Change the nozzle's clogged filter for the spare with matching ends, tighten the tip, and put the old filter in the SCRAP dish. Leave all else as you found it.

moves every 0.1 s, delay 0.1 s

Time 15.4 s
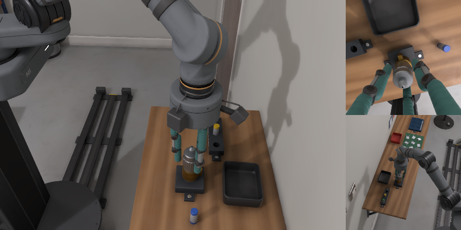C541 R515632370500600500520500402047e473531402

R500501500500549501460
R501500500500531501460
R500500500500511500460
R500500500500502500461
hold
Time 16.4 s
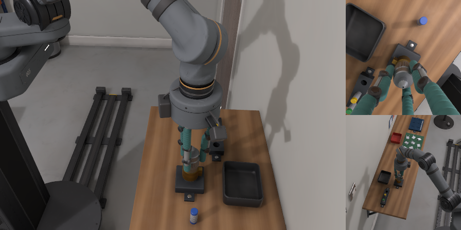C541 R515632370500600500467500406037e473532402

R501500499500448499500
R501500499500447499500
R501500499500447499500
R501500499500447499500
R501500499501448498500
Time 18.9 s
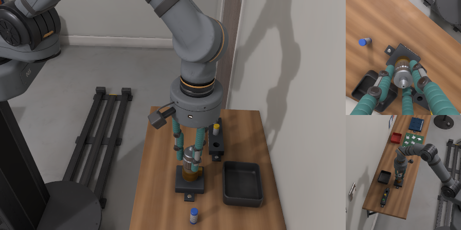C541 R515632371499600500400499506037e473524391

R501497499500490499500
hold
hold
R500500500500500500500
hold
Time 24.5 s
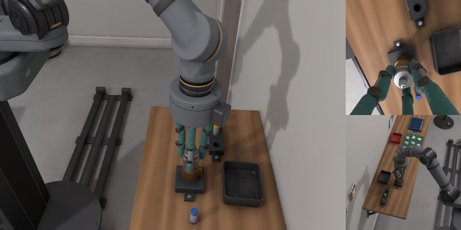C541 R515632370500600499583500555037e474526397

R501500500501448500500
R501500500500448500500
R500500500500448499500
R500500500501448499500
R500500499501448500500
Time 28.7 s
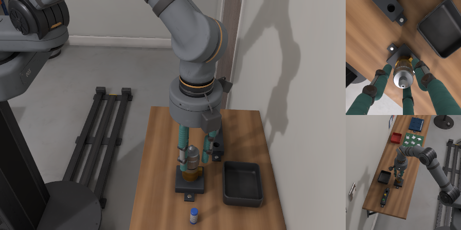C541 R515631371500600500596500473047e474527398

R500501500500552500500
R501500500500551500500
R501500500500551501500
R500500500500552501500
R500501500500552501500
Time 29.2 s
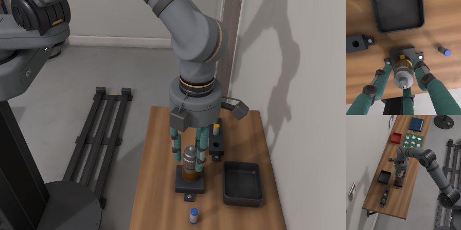C541 R515631371500600500530500405047e474529400

R500500500500552500500
R500500500499549500460
R500500500500531501460
R500500501500511501460
R500501500500502500460
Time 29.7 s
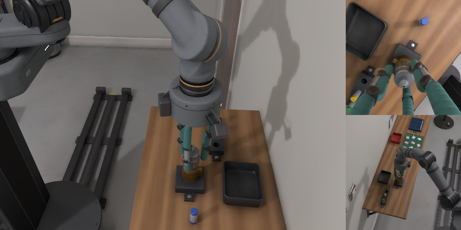C541 R515631370500600500463500407038e473530401

R500501501500500500490
R500500501500500500490
R500500501500500500490
hold
hold
R500500501500477500500
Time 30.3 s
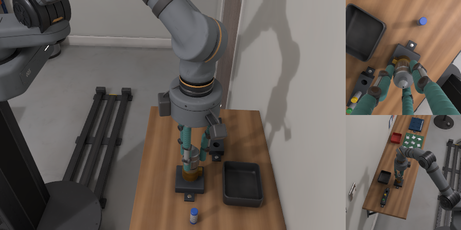C541 R515631370500600500463500407037e473530402

R500500501500455499500
R500500501500448499500
R500500501500447499500
R500500501500448499500
R500500501500448499500
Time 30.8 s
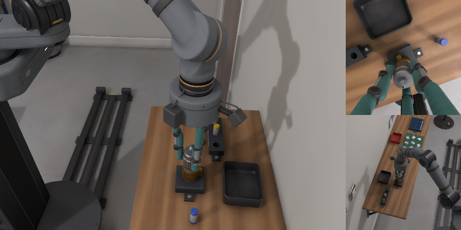C541 R515631370500600500544500410037e474528400

R500500501501448499500
R500500501501448500500
R500500501500448500500
R500500501500447499500
R500500501501447499500
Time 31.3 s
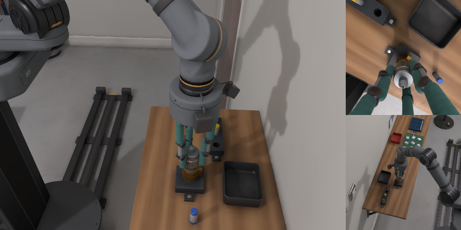C541 R515631371500600499599500488037e473526398

R500500501501448500500
R500500501501448500500
R500500501501447500500
R500500501501448500500
R500500501501448499500
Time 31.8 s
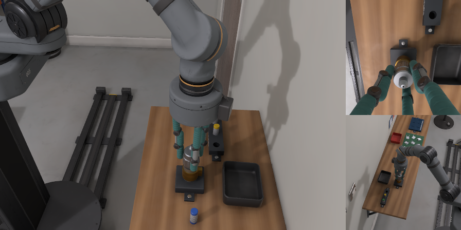C541 R515631371500600499563500577037e473524396

R500500501501448499500
R500500501501448500500
R500500501500447500500
R500500501500447500500
R500500501501448500500
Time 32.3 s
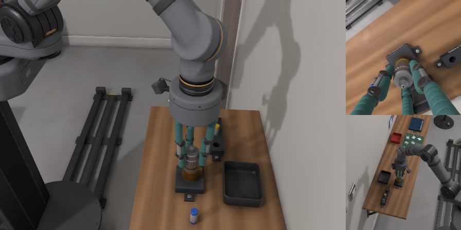C541 R515631371500600500469500595037e473523393

R500499500501448499500
R500499501501448499500
R500499501500448499500
R500498501501448499500
R500498500501451500500e499500499
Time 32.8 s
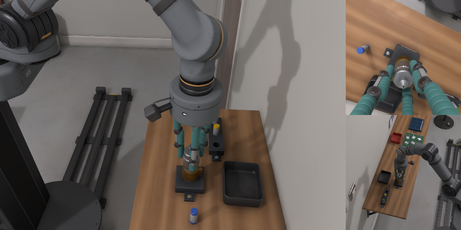C541 R515631371500600500403500526037e472523391

R500498500500470500500
R500498501500490500500
hold
hold
R500500500500500500500
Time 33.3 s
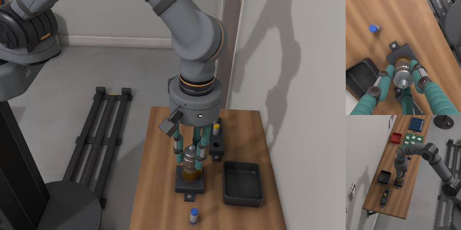C541 R515631371500600500401500489037e472523391

hold
hold
hold
R500499501500501500510
R500498501500506500500
R500498501500524500500
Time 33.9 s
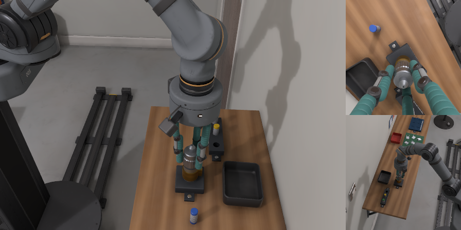C541 R515631371500600500400500490039e472523391

R500500500500542500500
R500501499500550500500
R500501499500552500500
R500500500500552501500
R500500500500552501500
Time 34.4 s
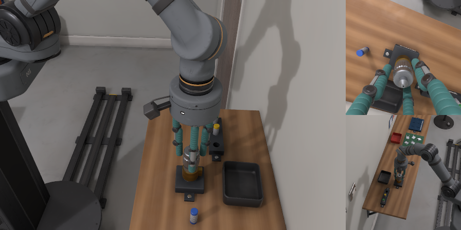C541 R515631371500600500425500567047e473523393

R500500500500552500500
R500500500500552500500
R500500500500552500500
R500500500500552500500
R500500500500552501500
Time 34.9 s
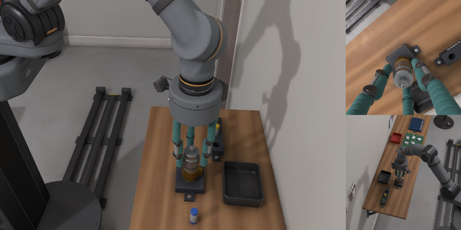C541 R515631371501600500515500599047e473524395

R500500500500552501500
R500501500500552501500
R500501500500552500500
R501500500499552500500
R501499500499552501500
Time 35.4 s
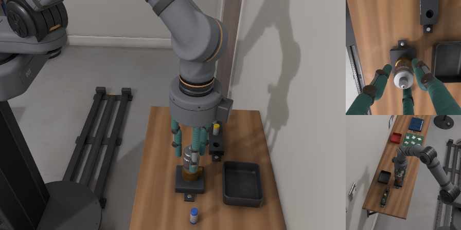C541 R515631371500600500591500541047e473525397

R500500500500552501500
R500501500500552500500
R500501500500551500500
R500500500500551500500
R500500500500552501500
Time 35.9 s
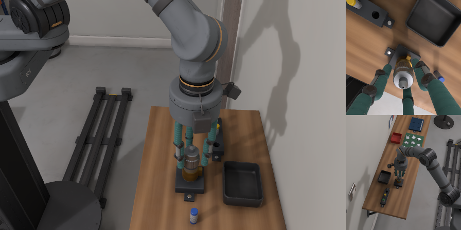C541 R515631371500600500584500446047e473527399

R500500501500552501500
R500500500499552501500
R500500500500552501500
R500500500500552500500
R500501500500548500460
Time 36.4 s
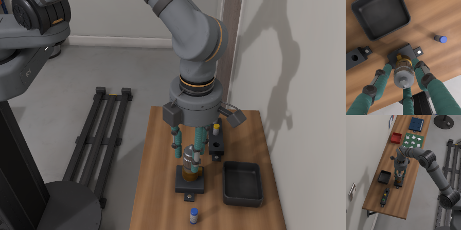C541 R515631371500600500500500400047e473529401

R500500500500530500460
R500500500500512501460
R500500500500503501460
R501500501500500500490
R500500501500499500490
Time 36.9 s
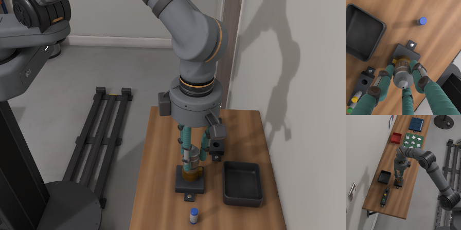C541 R515631370500600500462500407038e473530402

R500500501500499500490
hold
hold
hold
R500500501500478499500
R500500501500456499500
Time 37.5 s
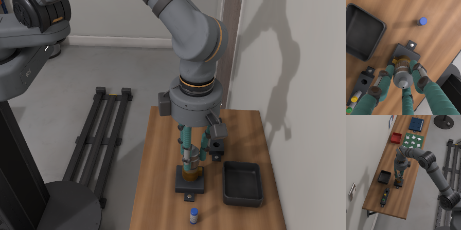C541 R515631370500600500467500406037e473530402

R500500501500448499500
R501500501500447499500
R501500501500448500500
R501500501500448500500
R500500501501447499500
